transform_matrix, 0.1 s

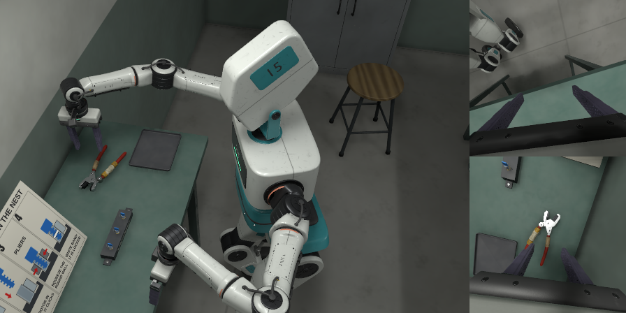R 621 -288 124, 0 0 -100, 96 -28 0, 70. L 416 257 85, 16 -10 -98, 53 85 0, 128. Base. Camera 372 962 1403, -14 -65 -75, -98 20 2
right matrix: 0.280 0.960 0.000 0.621 0.960 -0.280 0.004 -0.288 0.004 -0.001 -1.000 0.124; gripper: 0.070
left matrix: -0.832 0.531 0.162 0.416 0.521 0.847 -0.102 0.257 -0.191 0.000 -0.982 0.085; gripper: 0.128
base: 0.000 0.000 0.000

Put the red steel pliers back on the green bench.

done
